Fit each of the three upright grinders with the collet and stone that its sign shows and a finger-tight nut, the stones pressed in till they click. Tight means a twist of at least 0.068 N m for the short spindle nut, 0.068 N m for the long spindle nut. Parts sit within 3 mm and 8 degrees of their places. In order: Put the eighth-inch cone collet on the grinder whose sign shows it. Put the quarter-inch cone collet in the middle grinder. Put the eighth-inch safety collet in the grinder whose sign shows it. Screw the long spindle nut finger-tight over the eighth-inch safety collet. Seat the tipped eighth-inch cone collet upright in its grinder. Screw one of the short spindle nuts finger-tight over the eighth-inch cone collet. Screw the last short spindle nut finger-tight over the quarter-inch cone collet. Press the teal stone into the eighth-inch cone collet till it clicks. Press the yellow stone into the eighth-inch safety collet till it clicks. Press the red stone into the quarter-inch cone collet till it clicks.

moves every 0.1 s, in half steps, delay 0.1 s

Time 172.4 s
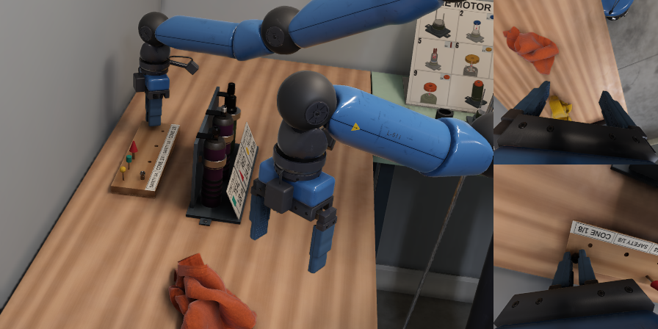C530 R456714665500600500534500406015e525637629 L521663474500600500575500434094e595626497

R502452499e502466499 L502454499e500458500
R502448499e505466497 L502448501e498454499
R502454501e502462501 L502454501e500456500
R500460500e499458502 L500460500e500460500
R500462500e500460500 L500462500e500460500
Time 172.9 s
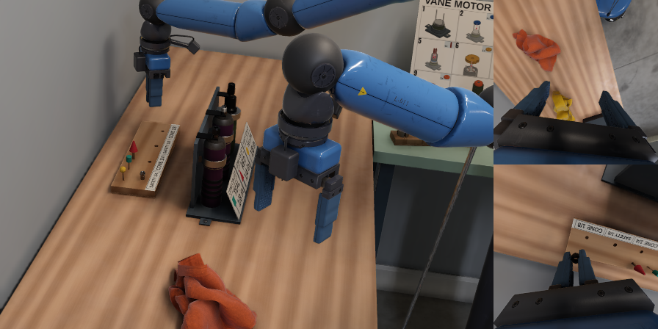C530 R456702665500600500534500406015e525627629 L521650474500600500575500434094e594615497

R500460500e500462500 L500460500e500460500
R502462501e500462500 L500462500e500462500
R502462501e500462500 L500462500e500462500
R500460500e500462500 L502460501e500462500
R500460500e500462500 L502462501e500462500
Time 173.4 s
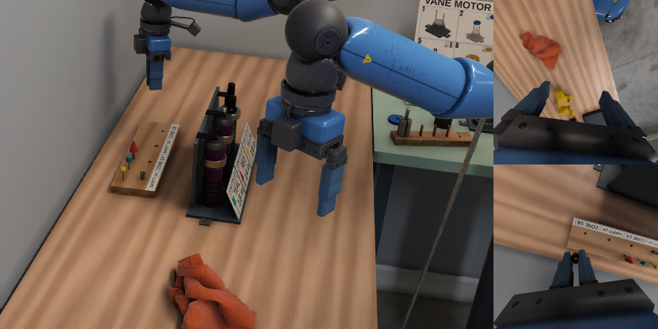C530 R456691665500600500534500406015e525616629 L521639474500600500575500434094e594604497

R501460498e500462500 L500462500e500462500
R501462498e500460500 L500462500e500462500
R502464501e500460500 L500462500e500462500
R502464501e499460502 L502464501e500462500
R500470500e497454503 L502470501e502464501
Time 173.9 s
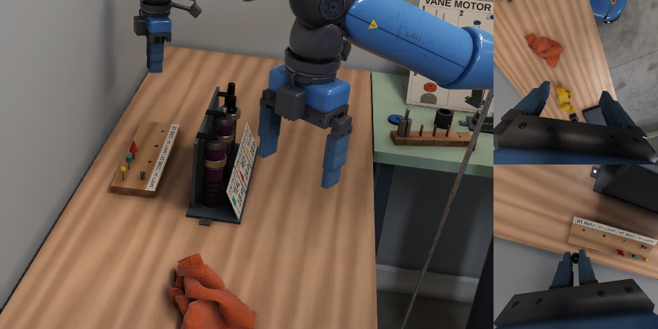C530 R456680665500600500534500406015e525605629 L521629474500600500575500434094e594593497

R500482500e497466503 L500484500e502476501
hold
hold
hold
hold
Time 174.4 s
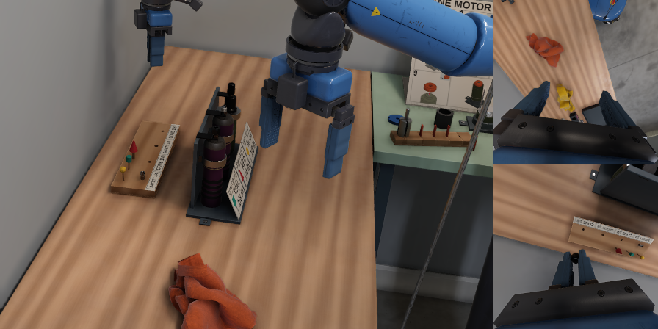C530 R456678665500600500534500406015e525601629 L521627474500600500575500434094e595590497

hold
R502486501500498500500
R503470497500494500500
R513456485500478500500
R523448471500456500500
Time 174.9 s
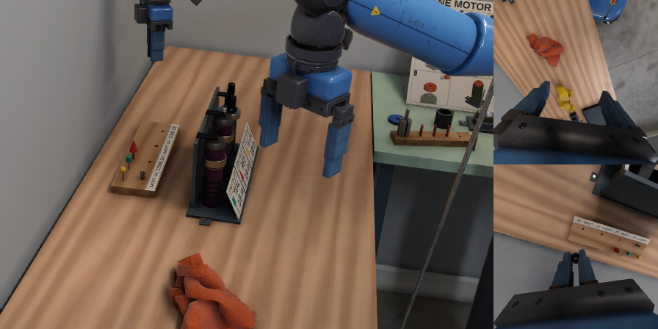C530 R456674665500600500538500408015e526603628 L521627474500600500575500434094e595590497

R538458457498436499500 L502498499
R548474445498422499500
R557490434501410498500
R564500427501402498500
R565510423499398498500
